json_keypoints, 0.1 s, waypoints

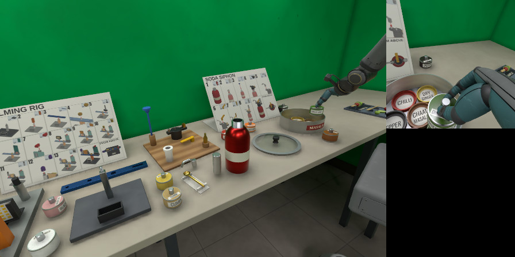R 419 -293 123, 52 16 -84, 29 -96 0, 4, tips 13 26 104, 13 48 105, 5 38 53. Base. Camera 140 670 415, 72 -57 -40, -64 -76 -8
{"arm": {"points": [356.8, -312.1, 224.2, 415.2, -281.2, 123.3, 422.3, -304.5, 123.2], "thumb": [12.8, 26.0, 104.1], "index": [13.4, 48.1, 105.3], "middle": [5.1, 37.7, 53.1]}, "base": [0.0, 0.0, 0.000]}

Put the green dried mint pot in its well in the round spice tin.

{"arm": {"points": [353.6, -316.7, 220.4, 413.0, -289.7, 119.2, 418.4, -308.9, 119.2], "thumb": [14.1, 36.4, 101.1], "index": [15.5, 38.2, 101.9], "middle": [5.1, 37.7, 53.0]}}
